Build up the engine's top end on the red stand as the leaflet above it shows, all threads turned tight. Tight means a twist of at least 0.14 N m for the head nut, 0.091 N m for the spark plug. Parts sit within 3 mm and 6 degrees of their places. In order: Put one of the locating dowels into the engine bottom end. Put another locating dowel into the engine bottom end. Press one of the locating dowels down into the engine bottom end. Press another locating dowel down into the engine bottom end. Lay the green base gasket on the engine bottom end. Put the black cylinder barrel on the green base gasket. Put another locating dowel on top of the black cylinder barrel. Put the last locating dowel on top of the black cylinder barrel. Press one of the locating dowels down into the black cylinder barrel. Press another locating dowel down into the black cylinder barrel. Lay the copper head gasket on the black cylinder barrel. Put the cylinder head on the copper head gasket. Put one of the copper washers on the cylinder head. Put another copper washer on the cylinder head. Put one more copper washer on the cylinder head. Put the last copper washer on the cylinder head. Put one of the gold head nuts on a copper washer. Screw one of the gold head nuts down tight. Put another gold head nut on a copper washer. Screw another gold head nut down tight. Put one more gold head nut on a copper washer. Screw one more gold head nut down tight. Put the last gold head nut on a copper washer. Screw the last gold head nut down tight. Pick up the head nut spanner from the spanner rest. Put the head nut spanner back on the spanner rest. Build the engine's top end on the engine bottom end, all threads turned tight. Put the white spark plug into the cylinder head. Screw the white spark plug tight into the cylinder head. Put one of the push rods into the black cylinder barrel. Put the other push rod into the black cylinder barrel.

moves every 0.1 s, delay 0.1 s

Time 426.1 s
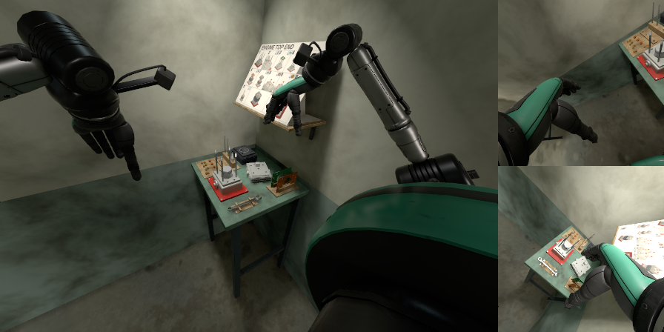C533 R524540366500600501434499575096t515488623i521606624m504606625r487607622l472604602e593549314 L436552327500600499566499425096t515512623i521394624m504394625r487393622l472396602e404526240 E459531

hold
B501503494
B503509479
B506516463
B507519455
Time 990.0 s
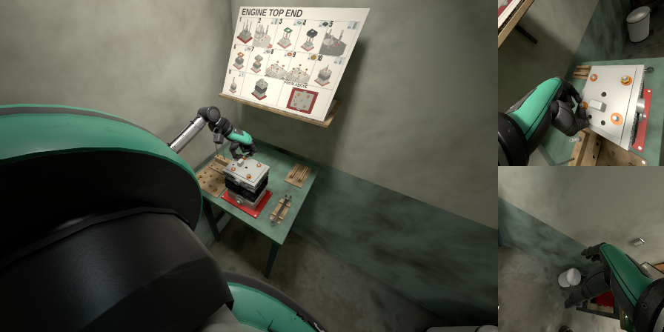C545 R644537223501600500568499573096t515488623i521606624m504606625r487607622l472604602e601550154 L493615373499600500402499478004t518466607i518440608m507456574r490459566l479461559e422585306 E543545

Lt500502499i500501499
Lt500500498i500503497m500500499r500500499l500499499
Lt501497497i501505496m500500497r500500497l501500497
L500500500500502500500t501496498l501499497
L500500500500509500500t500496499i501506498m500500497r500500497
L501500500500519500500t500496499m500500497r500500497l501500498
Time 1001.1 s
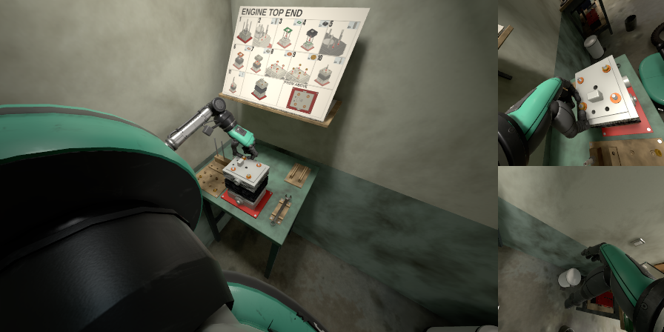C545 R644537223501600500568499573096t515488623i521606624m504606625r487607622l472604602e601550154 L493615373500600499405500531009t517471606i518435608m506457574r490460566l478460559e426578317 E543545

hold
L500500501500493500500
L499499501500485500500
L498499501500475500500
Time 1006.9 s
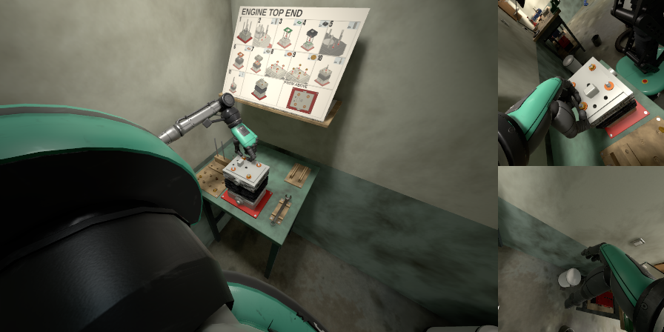C545 R644537223501600500568499573096t515488623i521606624m504606625r487607622l472604602e601550154 L494615373499600499420499560010t518471606i518435608m506456574r490460566l479461559e428568325 E543545

L500499500500479499500
L500500500500488500500
hold
hold
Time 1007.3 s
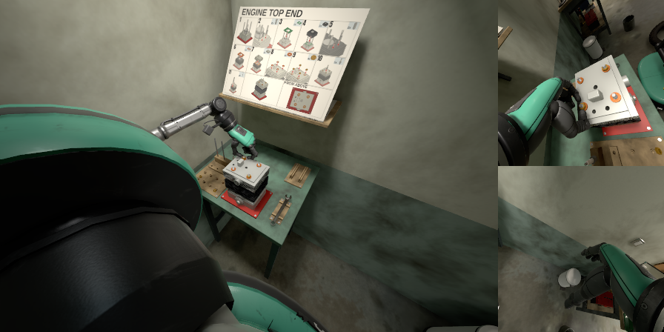C545 R644537223501600500568499573096t515488623i521606624m504606625r487607622l472604602e601550154 L494615373499600500405499532010t518471606i518435608m506456574r490460566l479461559e419565321 E543545

hold
hold
Le505511497
Le510523493
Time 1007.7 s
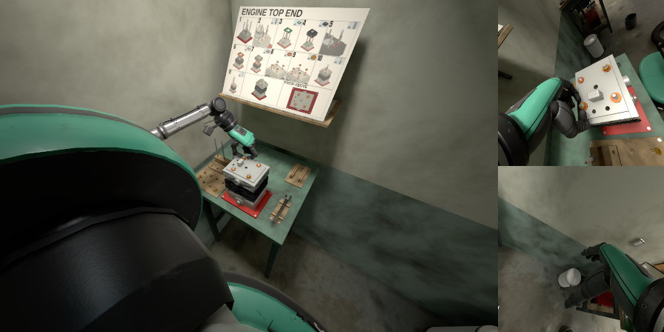C545 R644537223501600500568499573096t515488623i521606624m504606625r487607622l472604602e601550154 L493615373499600500405499531010t518471606i518435608m506456574r490460566l479461559e419565321 E543545

Le515529491
Le518529491
Le520527491
Le517520493
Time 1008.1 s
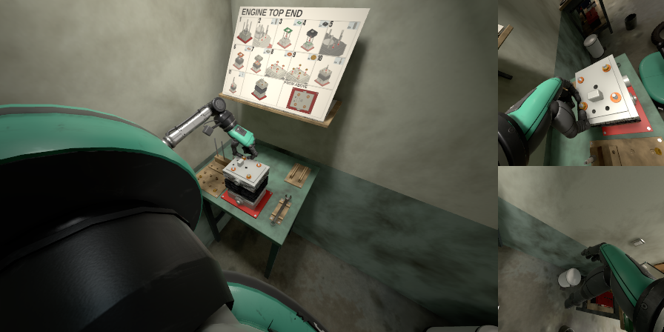C545 R644537223501600500568499573096t515488623i521606624m504606625r487607622l472604602e601550154 L493615373499600500405499531010t518471606i518435608m506456574r490460566l479461559e424576317 E543545

hold
L500500500500500500500
hold
hold
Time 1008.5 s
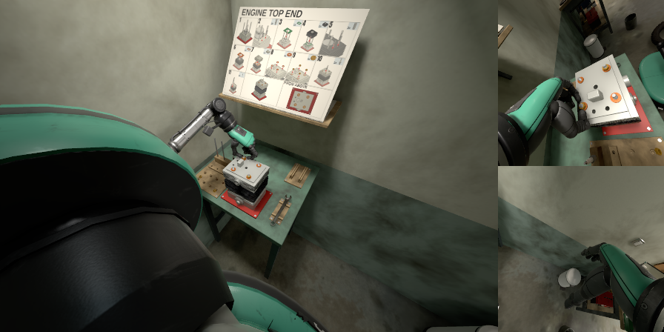C545 R644537223501600500568499573096t515488623i521606624m504606625r487607622l472604602e601550154 L493615373499600500405499531010t518471606i518435608m506456574r490460566l479461559e428581316 E543545

L500499500500499500500
L499499499500493500500
L499499499500486500500
L499500499500476500500
L499500499500470500500
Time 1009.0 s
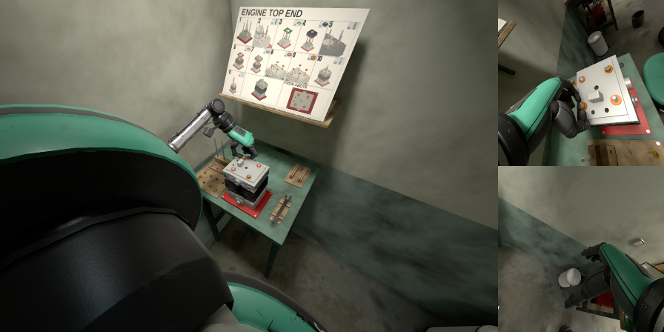C545 R644537223501600500568499573096t515488623i521606624m504606625r487607622l472604602e601550154 L493615373499600500402499522010t518471606i518435608m506456574r490460566l479461559e427582313 E543545

L499500499500472500500
L499499500500479500500t500497500i500503499
L500500501500489500500t500495500i501506499
hold
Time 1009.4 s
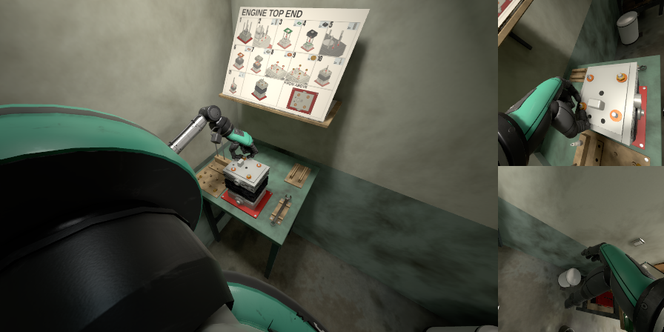C545 R644537223501600500568499573096t515488623i521606624m504606625r487607622l472604602e601550154 L493615373499600500401499485009t518470606i518436608m506456574r490460566l479461559e423585306 E543545

L500500500i500505500
Lt500501500i500504500
Lt500503500i499500500
Lt500500499i500502498m500500499r500500499
Lt500496498i501504497m500500497r500500497l501500497
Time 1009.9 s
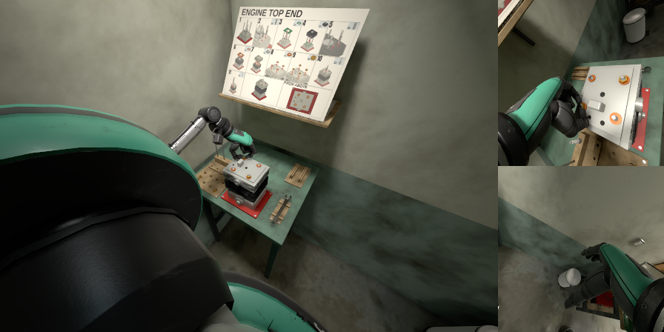C545 R644537223501600500568499573096t515488623i521606624m504606625r487607622l472604602e601550154 L493615373499600500402499482004t518468606i518441608m506456574r490460566l479461559e423586306 E543545

Lt500495498i501505497
Lm500500497r500500497
L499499500500501500500t500496499i501506498m500500497r500500497l500500498
L500500500500510500500m500500497r500500497l500500498
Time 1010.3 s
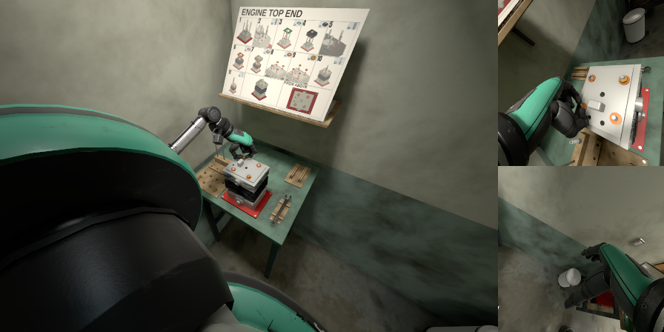C545 R644537223501600500568499573096t515488623i521606624m504606625r487607622l472604602e601550154 L493615373499600500402499482002t518466605i518442607m507456570r490460562l479461556e423586306 E543545

L500500500500523500500t500495498i501507497m500500497r500500497l500499498
L501501500500538500500i501507497m500500497r500500497l501499498
L501501500500547500500m500500497l500499498
L501500500500543500500m500500497r500499498l500499498
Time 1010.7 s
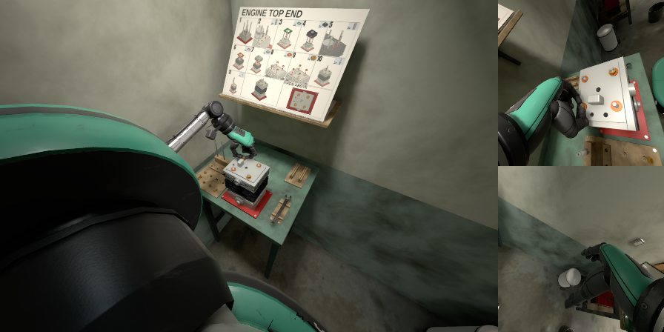C545 R644537223501600500568499573096t515488623i521606624m504606625r487607622l472604602e601550154 L493615373499600500402499520002t518466606i518442608m507456566r490460559l479460553e425582312 E543545

L500500500500532500500
L500500499500518500500m500499498r499499499l500499499
L499501499
Lr500499499l500499499
